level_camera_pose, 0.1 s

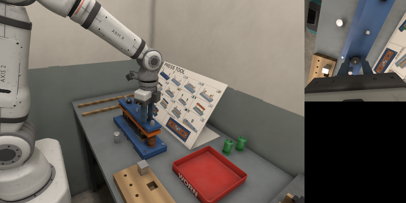R -5 349 575, 0 100 0, 52 0 86, 33. Base. Camera 490, 2 44 90, 100 -4 0
R499587394500600500552500586033 B500500500

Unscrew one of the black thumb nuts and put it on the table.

R499587394500600500552499586000
